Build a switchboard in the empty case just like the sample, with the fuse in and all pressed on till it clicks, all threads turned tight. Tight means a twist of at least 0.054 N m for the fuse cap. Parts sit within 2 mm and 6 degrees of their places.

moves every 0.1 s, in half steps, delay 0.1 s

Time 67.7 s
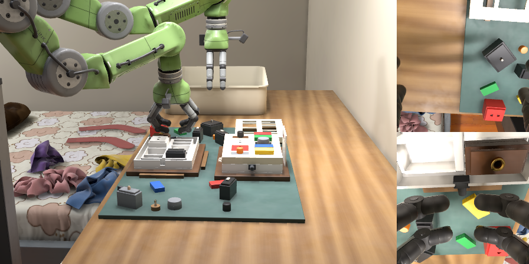C515 R484591593503596527401500511024t518480630i518520631m482520630r482480630e429540521 L513568641499600500495500400126t518574647i518426647m482426647r482574647e443522612

R528484408490508501500
R533498398490508501500
R534500395490508501500
R534500395488508503500
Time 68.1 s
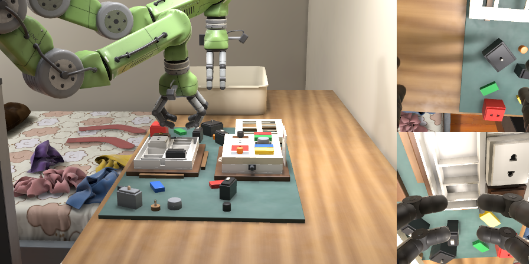C515 R490585576504597522401500516026t518479631i518521631m482522630r482479631e428540515 L513568641500600500495500400126t518574647i518426647m482426647r482574647e443522612

R533500398488510503500
R533500398488510501500
R532500396490510501500
R532500396490508503500
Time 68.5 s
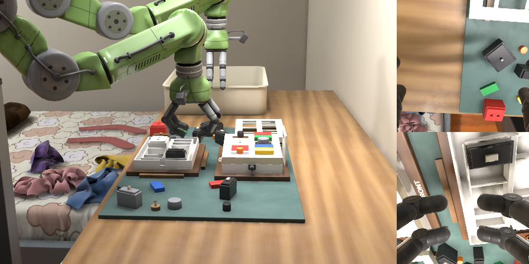C515 R497585554504599516403500522026t518479631i518521631m482522630r482479631e428540510 L513568641499600500495500400126t518574647i518426647m482426647r482574647e443522612

R532500396488508503500
R533500398488510501500
R535500397490510501500
R532500396490508503500
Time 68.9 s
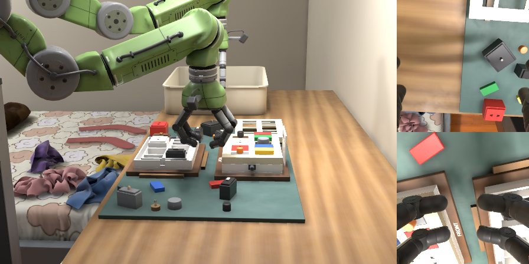C515 R505585533503600509404500529026t518479631i518521631m482522630r482479631e430539507 L513568641500600500495500400126t518574647i518426647m482426647r482574647e443522612

R533500398488508503500
R530504406490508503500
R527512418492508503500
R516522448494506501500
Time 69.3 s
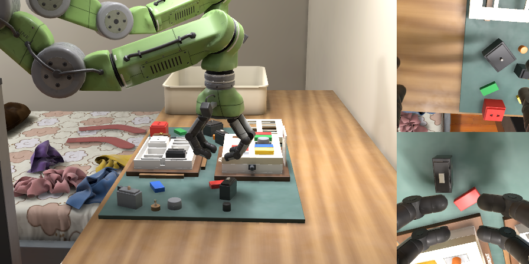C515 R512586512500600503406499534026t518479631i518521631m482522630r482479631e436537503 L513568641500600500495500400126t518574647i518426647m482426647r482574647e443522612

R504528479
R498520498
hold
hold
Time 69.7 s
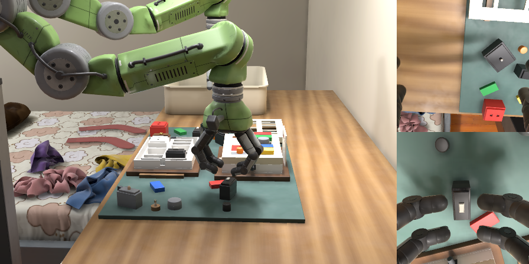C515 R514591506500600501407499537026t518479631i518521631m482522630r482479631e438537502 L513568641500600500495500400126t518574647i518426647m482426647r482574647e443522612

hold
R500506498
R500514496498498500500
R500520496
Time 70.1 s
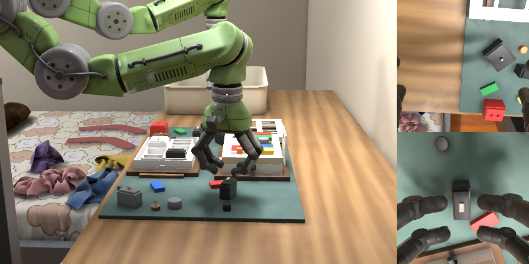C515 R514591506500600500407500537026t518479631i518521631m482522630r482479631e438538502 L513568641500600500495500400126t518574647i518426647m482426647r482574647e443522612

R498524498
R498522500
R498514500
R498506498
